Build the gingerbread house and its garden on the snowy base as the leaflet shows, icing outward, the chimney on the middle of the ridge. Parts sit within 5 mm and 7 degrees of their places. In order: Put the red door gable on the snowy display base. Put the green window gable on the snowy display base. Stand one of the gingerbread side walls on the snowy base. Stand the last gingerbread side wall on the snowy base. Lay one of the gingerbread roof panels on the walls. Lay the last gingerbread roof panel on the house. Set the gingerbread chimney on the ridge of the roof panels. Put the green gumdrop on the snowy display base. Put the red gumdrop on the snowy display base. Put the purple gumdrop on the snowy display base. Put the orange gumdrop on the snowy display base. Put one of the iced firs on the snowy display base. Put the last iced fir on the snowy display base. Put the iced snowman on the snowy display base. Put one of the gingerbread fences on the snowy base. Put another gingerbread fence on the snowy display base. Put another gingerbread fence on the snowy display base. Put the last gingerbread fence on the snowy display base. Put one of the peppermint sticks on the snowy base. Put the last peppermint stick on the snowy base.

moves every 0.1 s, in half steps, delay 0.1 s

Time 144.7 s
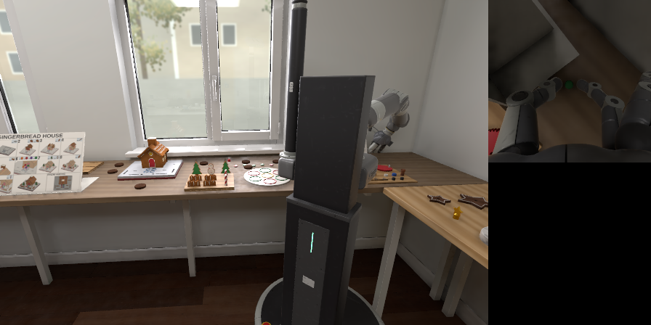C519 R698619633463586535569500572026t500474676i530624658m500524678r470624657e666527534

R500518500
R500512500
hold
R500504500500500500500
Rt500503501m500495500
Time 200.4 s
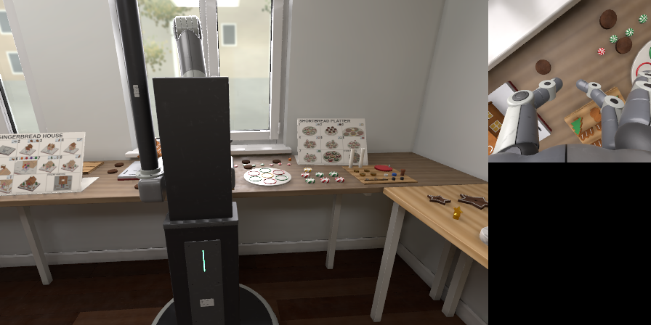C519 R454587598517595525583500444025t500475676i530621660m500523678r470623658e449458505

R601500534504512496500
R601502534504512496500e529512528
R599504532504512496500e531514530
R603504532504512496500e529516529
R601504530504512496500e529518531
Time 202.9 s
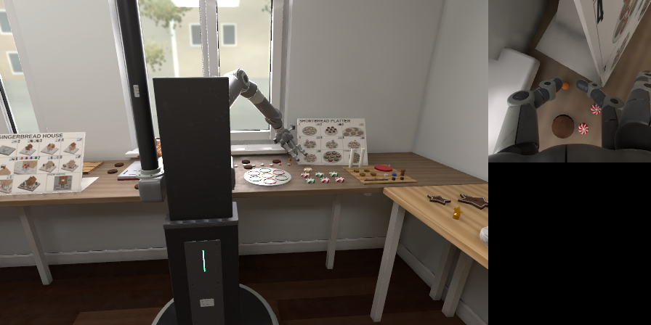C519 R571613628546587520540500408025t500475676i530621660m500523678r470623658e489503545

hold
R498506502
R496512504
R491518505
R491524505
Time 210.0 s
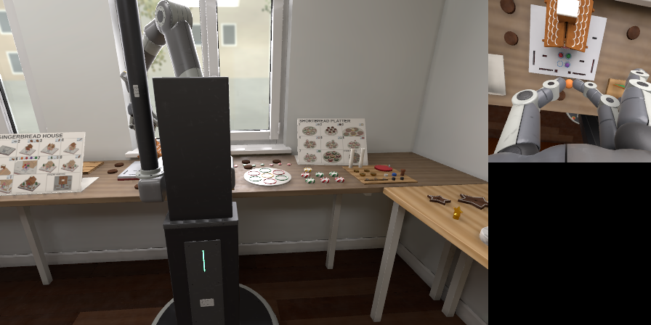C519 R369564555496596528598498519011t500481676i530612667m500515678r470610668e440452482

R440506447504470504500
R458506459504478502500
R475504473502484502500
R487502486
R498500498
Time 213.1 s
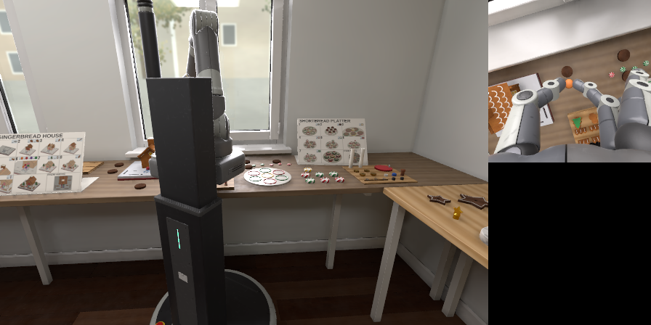C519 R437566607509595529596500472011t500481676i530612667m500515678r470610668e459452503

R502498499 B438504432
B434504428
B432504427
B431505425
B432505425
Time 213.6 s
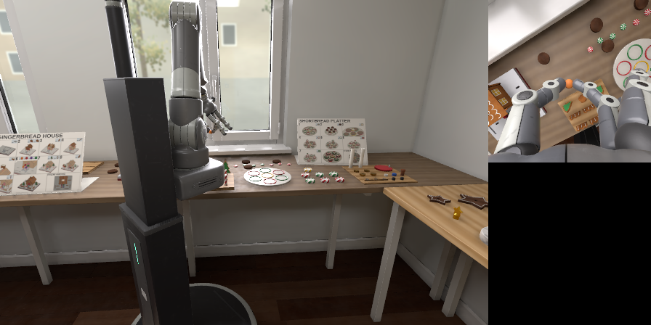C519 R452565583515595527587500450011t500481676i530612667m500515678r470610668e449452479

B434505429
B437504432
B440504436
B444504439
B449503446
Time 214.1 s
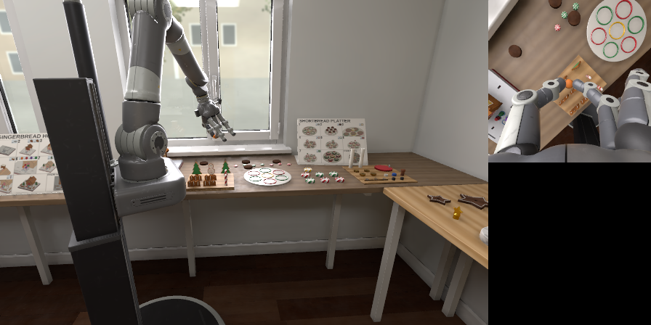C519 R461565550523595521568500426011t500481676i530612667m500515678r470610668e425452450

R499502502 B456502455
B463502461
B470502468
R502500501 B478501478
B487501488
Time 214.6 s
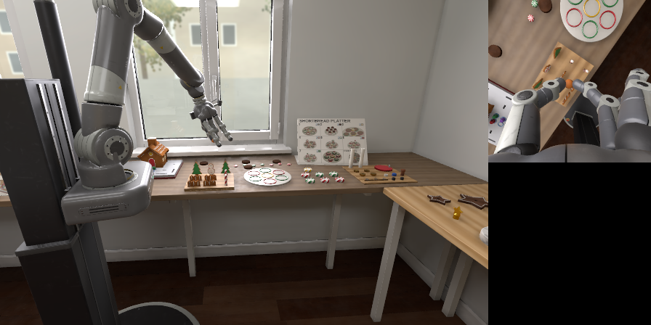C519 R461566532526595517555500416011t500481676i530612667m500515678r470610668e411452440

R499500502 B495501495
B492501502
B482501509
B469500517
B458500525
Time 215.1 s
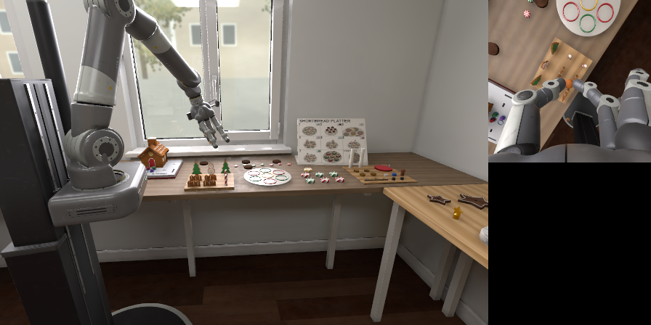C519 R454566530525595517555500416011t500481676i530612667m500515678r470610668e402452438

R496498501 B449499528
B443499532
B439498533
B438498534
B441498531
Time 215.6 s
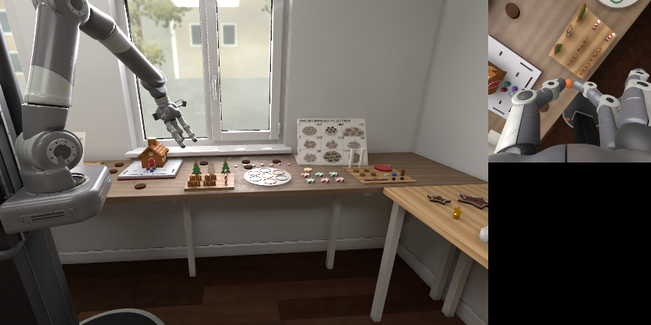C519 R411566529524595519564500423011t500481676i530612667m500515678r470610668e368452431

B446498529
B452499525
B462499519
B473499515
B486499508
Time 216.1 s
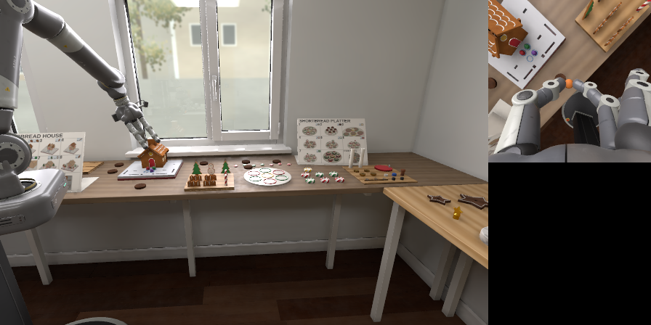C519 R376565523522595522570500429011t500481676i530612667m500515678r470610668e347452424

hold
R504502500
hold
hold
hold
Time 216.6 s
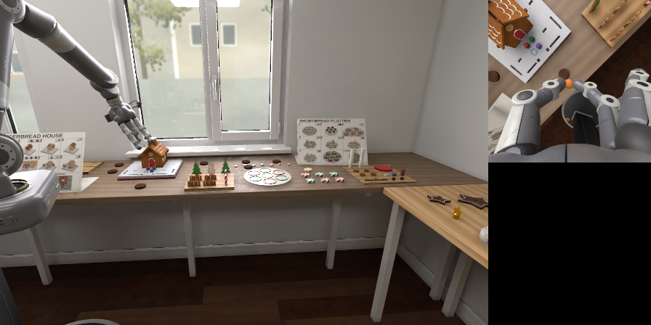C519 R372566523522595522571500430011t500481676i530612667m500515678r470610668e343452422

hold
hold
hold
R497510510 B500500500
R493524521500498500500
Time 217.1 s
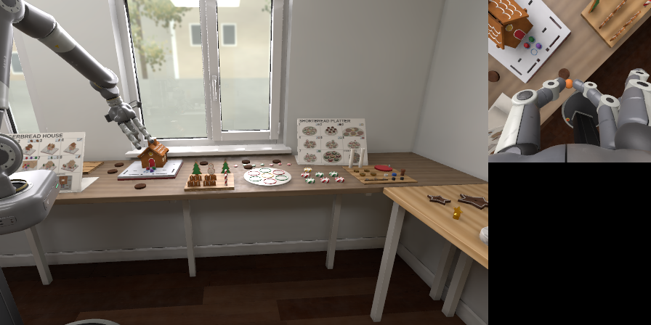C519 R372566523522595522571500429011t500481676i530612667m500515678r470610668e343452423

R486542538500496500500
R481558553500496500500
R479570561500494500500
R479574566503494499500
R478574563503494499500
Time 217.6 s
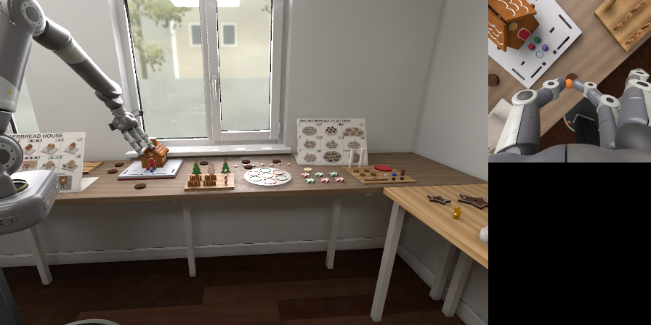C519 R368579534521595522573499432011t500481676i530612667m500515678r470610668e346458437

R478574563502494501500
R479572564502494501500
R482568563
R487558559503498499500
R491548552503498499500
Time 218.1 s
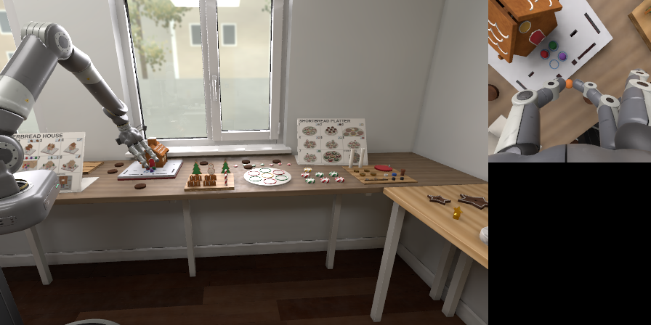C519 R362601553520595522576499436011t500481676i530612667m500515678r470610668e346475462

R496540541
R496532532
R499520520
R500512509
R501504503
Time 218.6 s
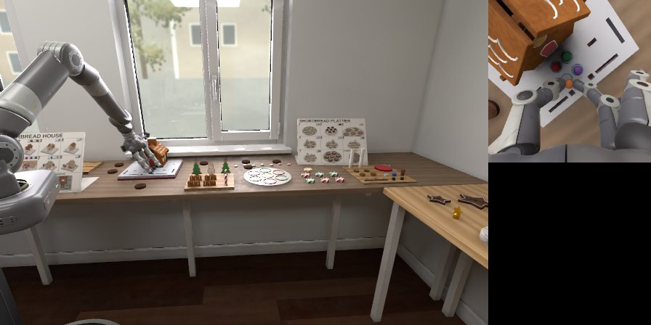C519 R360610562520595523577500436011t500481676i530612667m500515678r470610668e346483469

hold
hold
R500500500
hold
R501504503
R502508505
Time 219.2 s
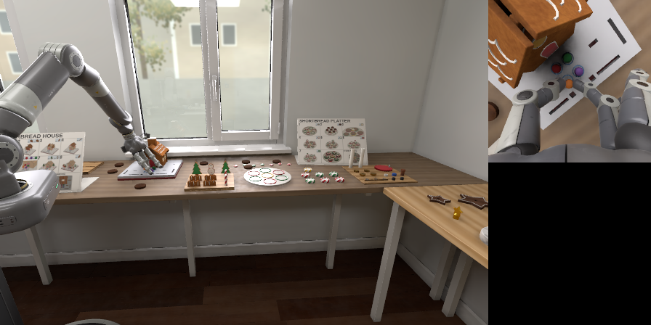C519 R360611563520595524577500436011t500481676i530612667m500515678r470610668e346484469

R502512505
R500514504500498500500
R499512502
R500506500
R500502500
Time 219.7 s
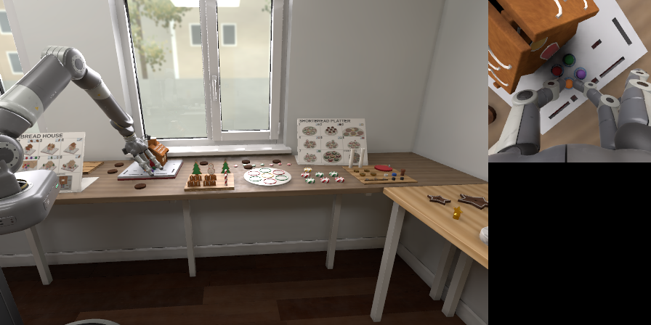C519 R361614564520595524578500437011t500481676i530612667m500515678r470610668e346486471

hold
R502500501
R504500502
hold
R502502501
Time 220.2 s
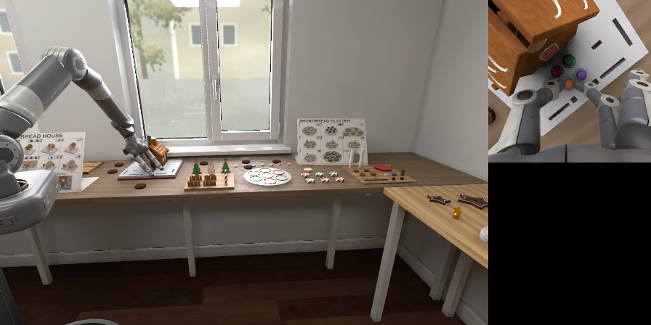C519 R361614565520595524578500437011t500481676i530612667m500515678r470610668e346486471

hold
hold
Rt500503499i500504497m500495498
Rt500501500i500501499m500498500
Rt500499500i500501500m500501500
Rt500498500m500502500
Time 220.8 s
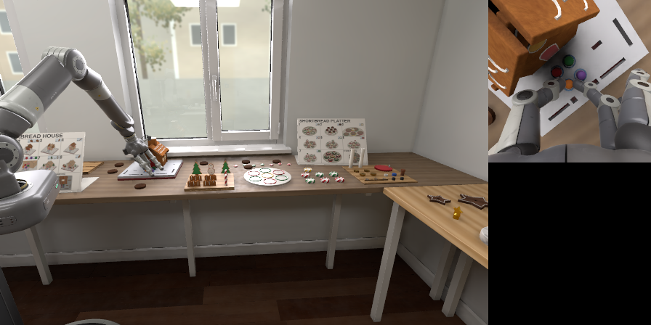C519 R361614565520595524578500437012t500481676i530612668m500516678r470610668e346486471

Rt500496500m500503500
R500500500i500499501m500503500
Rt500498500i500497502
Ri500498502
Ri500501500
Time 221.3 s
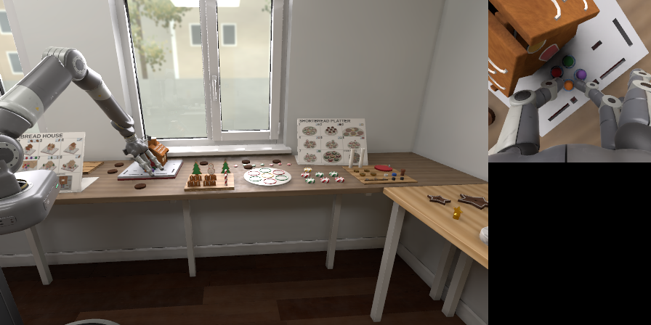C519 R361614565520595524578500437019t500477676i530610669m500519678r470610668e346486471

Ri500501500
Ri500501499
Ri500501499
Ri500501500
Ri500501499
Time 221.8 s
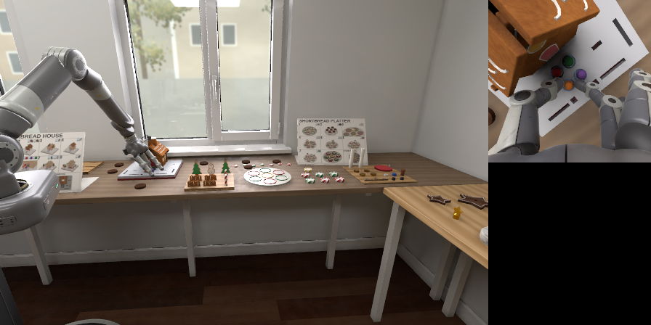C519 R361614565520595524578500437019t500477676i530612667m500519678r470610668e346486471

R500496500i500499501
R498490499i500501500
R497482496i500505497m500501500r500502499
R497474494t500501500i500509493r500508495
R497464485i500510492r500510493
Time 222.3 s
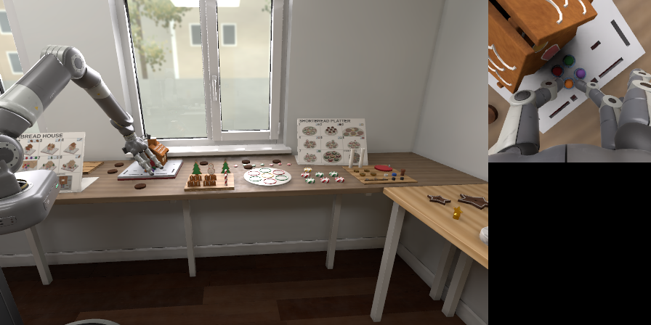C519 R361611564520595524578500437020t500477676i530615666m500520678r470613666e346484470

R499458472i500508493r500510493e507466470
R506454463500504500500i500508493r500507494
R518454458500508500500i500505496
R540458463498516499500i500505496r500502498
R563462470498524499500t500498500i500504496m500501500
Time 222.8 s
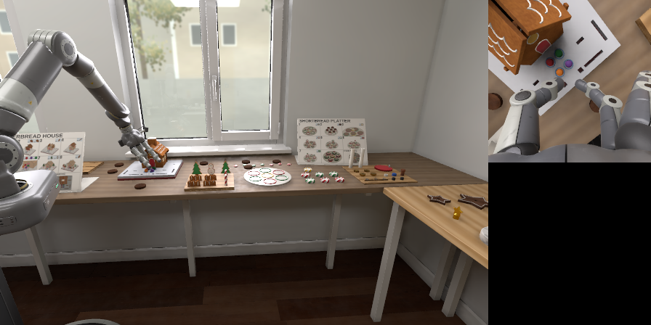C519 R365598555522595523573500432019t500478676i530622659m500520678r470623658e347473460

R582468483498528499500
R593472491497532496500i500503497
R598474500497532496500i500505496
R600476504497532496500
R601476502497532496500i500502498
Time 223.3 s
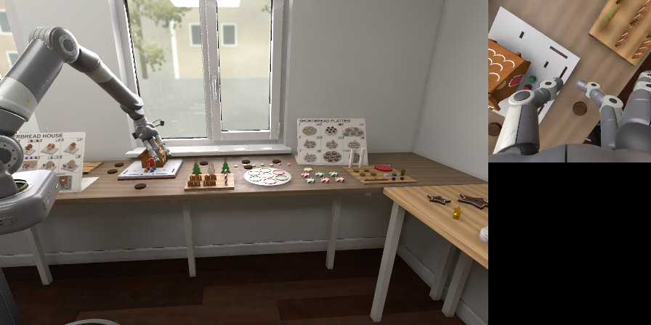C519 R391590552529595514550497413022t500476676i530624657m500521679r470624657e351475460

R598476503499530497500
R598476503499530497500
R599476501497532496500e536534522
R598482500497532496500e539542525
R593492500499532497500
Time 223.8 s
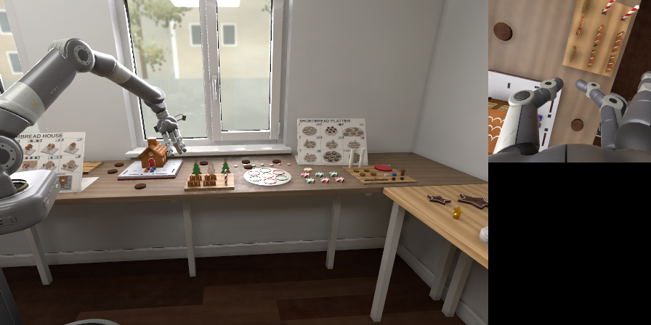C519 R416584553533594503524495403022t500476676i530624657m500521679r470624657e358481464

R577510500499526497500
R554524501498520499500
R530526500
R511520501501504498500
R503510499
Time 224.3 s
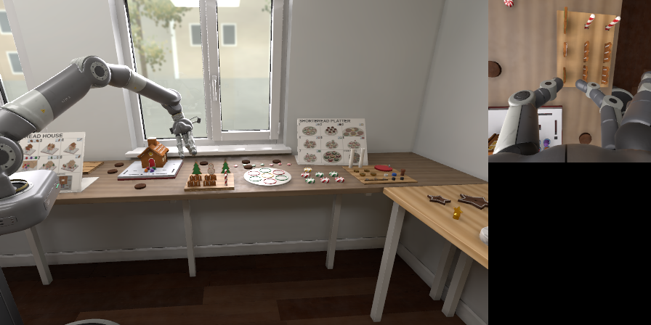C519 R431589552534594495505493400022t500476676i530624657m500521679r470624657e366493471

hold
hold
hold
R499508502
R497522505
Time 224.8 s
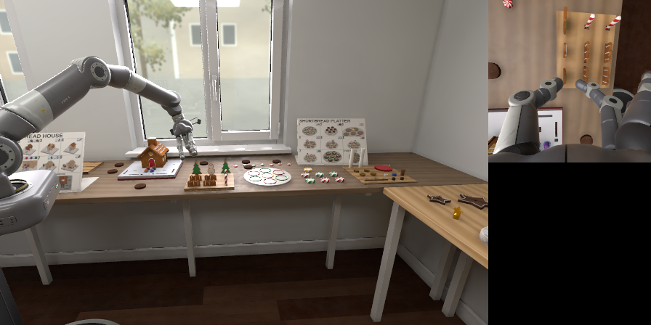C519 R432590553534594496505494400022t500476676i530624657m500521679r470624657e366494472

R495538509
R495546509500498500500t500502500m500499500
R497550505
R499550502
R500548500
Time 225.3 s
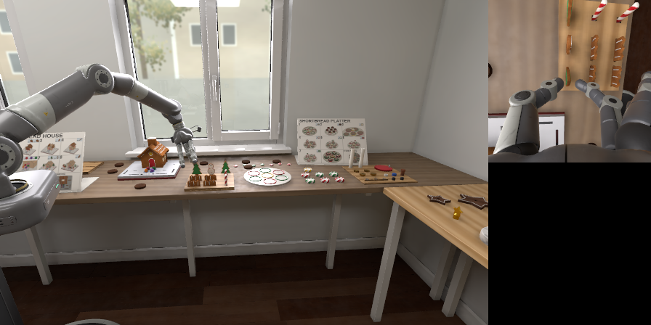C519 R431603554534594495505493400020t500477676i530624657m500521678r470624657e367501475

R500546500
R500536500
R500524500
R500510500
hold
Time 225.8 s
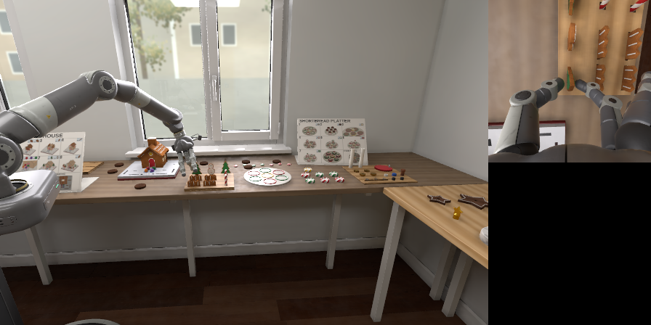C519 R431611555534594496505493400020t500478676i530624657m500520678r470624657e367505477

hold
Rt500506500m500494500
hold
Rt500506500m500494500
Rt500506500m500494500
Rt500506500m500494500
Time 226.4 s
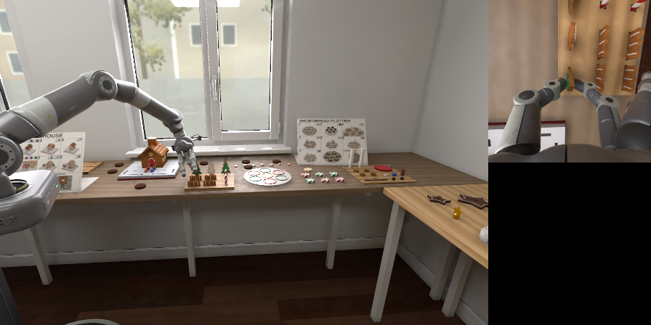C519 R431611555534594496505494400008t500484676i530624657m500514679r470624657e367505477

Rt500506499m500494499
Rt500503498i500499501m500495497r500499501
Rt500505497i500494505m500490495r500494505
Ri500493506m500489495r500493506
Rt500506498i500492506r500492506
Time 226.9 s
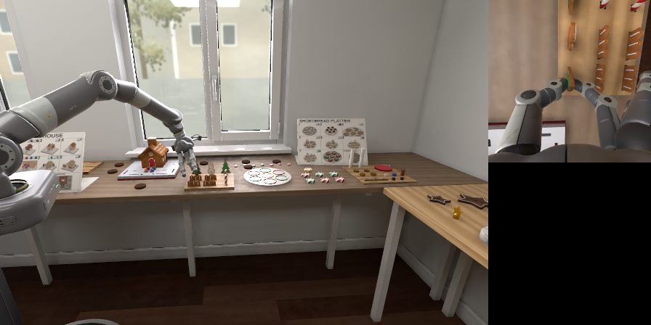C519 R431611555534594496505494400002t500486676i530620661m500512678r470620661e367505477

Ri500492506r500492506
Ri500492506r500492506
Ri500492505r500492505
R499496497i500492505r500492505
R499488497i500492505r500492505
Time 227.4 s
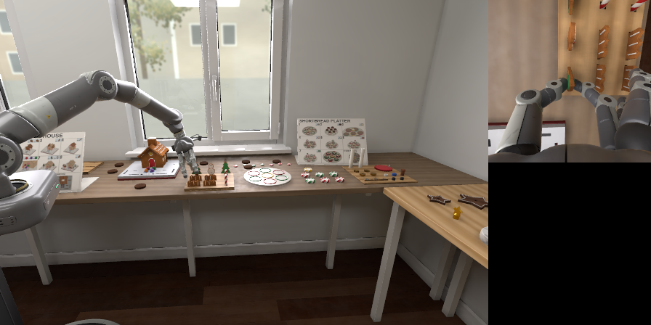C519 R431611554534594496505494400002t500486676i530608669m500512678r470609669e367505477

R497472501i500492505r500492505
R490452502501500498500i500493504r500492504
R474438502504500497500
R451436503505500498500r500495502
R431438506508500498500
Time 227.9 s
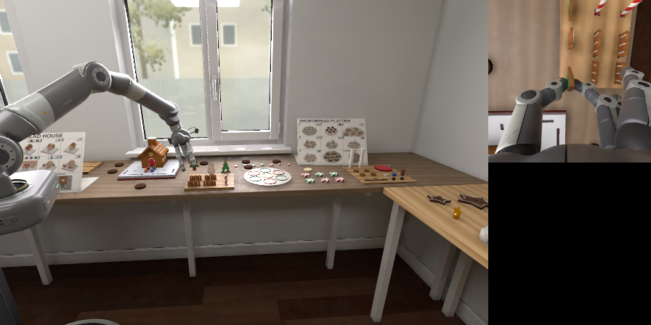C519 R426600555535593498505496400002t500486676i530599675m500512678r470597675e364498475

R414446508508500498500e453440473
R405456508509498496500
R400464508509500496500
R397472511508500498500
R394482511508500498500
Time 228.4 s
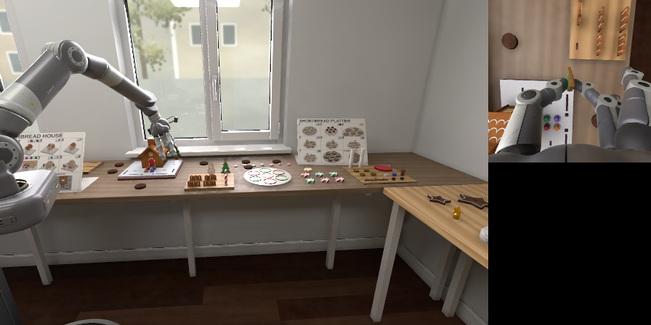C519 R401587557539592507506505400002t500486676i530599675m500512678r470596676e350482467

R395492510508500498500
R395498510506498497500
R402504509506500497500e425494496
R414514508506500497500e409504501
R423516509506498497500e404512501
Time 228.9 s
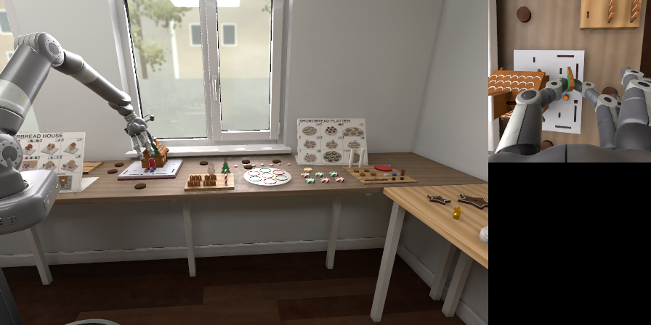C519 R371587561542590515507513401002t500486676i530599675m500512678r470596676e327477465

R424520507506500497500e401520499
R420524509508500498500e395528496
R416534509509498496500e394538495
R414544508509498496500e390550493
R421550508509500496500e396558494
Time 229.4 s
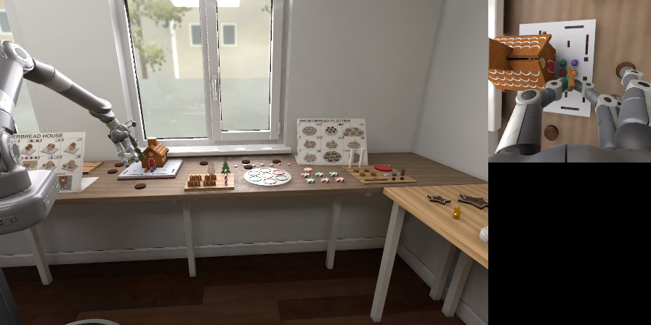C519 R348595563544587522508521403002t500486676i530599675m500512678r470595676e298487464

R440550506508500498500e418556497
R461544504505498498500e445546498
R483532502
R496520500
hold
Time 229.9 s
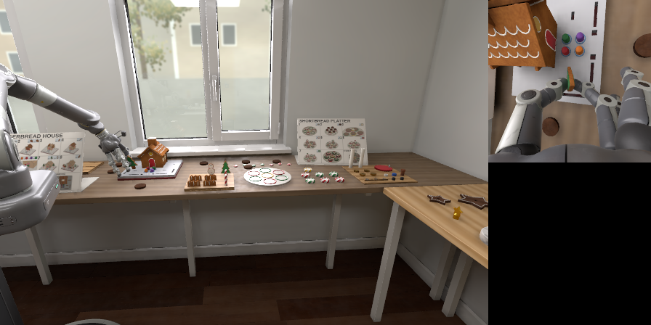C519 R338605564545585526509524403002t500486676i530599675m500512678r470595676e285497464

R501502498
hold
hold
R502502501502500501500
R503504504504502500500
R503506504504502500500
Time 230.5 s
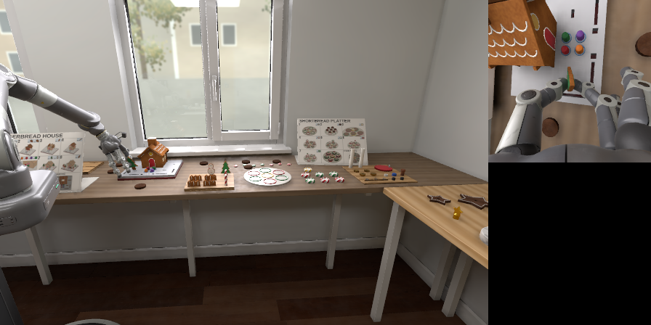C519 R339606565545585527509526404002t500486676i530599675m500512678r470595676e285497464

R502508501
R502508501
R500506500
R499502497
R497500496
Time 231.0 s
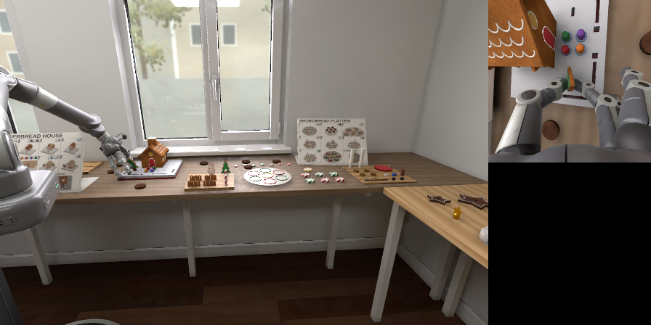C519 R339608565545585528508527404002t500486676i530599675m500512678r470595676e284499464

R497500496
hold
hold
R501500503497502501500e500508504
R502500505491502504500e510510515
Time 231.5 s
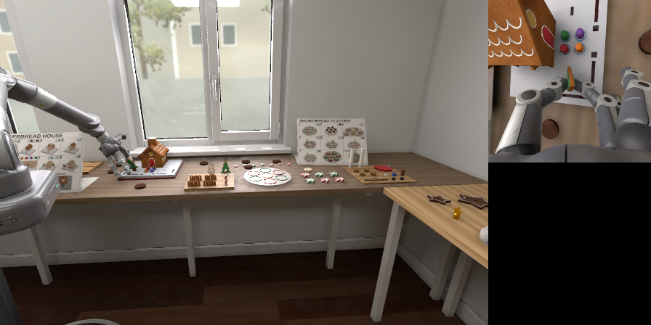C519 R338608564545585527508527404002t500486676i530599675m500512678r470595676e284499464

R504500509486502506500
R506500510480502508500
R505500512479502509500
R506498514479500509500
R505502512479500509500
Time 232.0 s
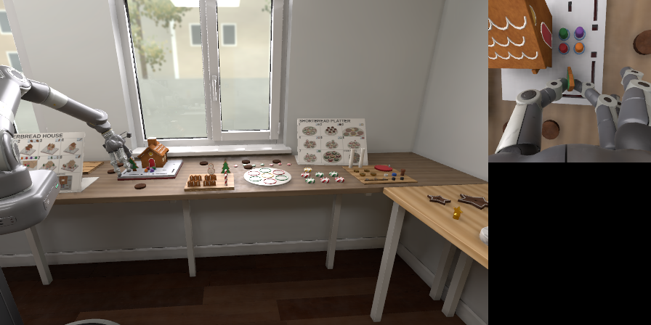C519 R339608567539591510505509401002t500486676i530598675m500512678r470595676e293504473

R506504510480502508500
R504506509483500507500
R503508506490500506500
R503508504496500503500
R500502500499500502500
